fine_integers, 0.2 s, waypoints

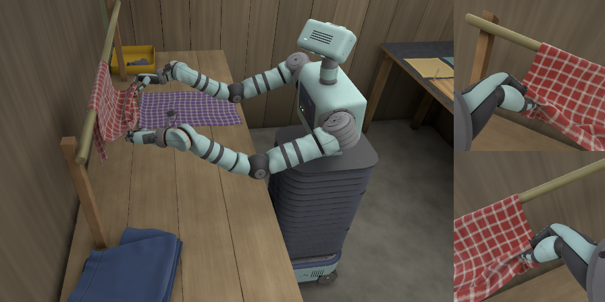R 779 -136 1140, 55 77 -32, 83 -54 12, 0, tips 11 35 105, 18 40 105, 3 39 105. L 778 127 1137, 54 -77 -33, -84 -53 -13, 0, tips 9 -35 104, 18 -37 104, 3 -41 106. Base. Camera 618 1116 1893, -13 -74 -66, -99 15 4
77892,-13631,113967,-19132,-11502,-14617,0,1114,3457,10466,1798,3956,10465,331,3937,10535,77790,12682,113658,19113,-11664,14605,0,900,-3475,10438,1787,-3750,10390,268,-4077,10561,0,0,0

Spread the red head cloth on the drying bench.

77941,-13555,115716,-19159,-11492,-14593,27,1806,7215,8072,1423,1556,8955,492,2524,9685,77865,12698,115409,19136,-11602,14520,42,1790,-7235,8047,1388,-1515,8971,510,-2667,9729,2,4,0
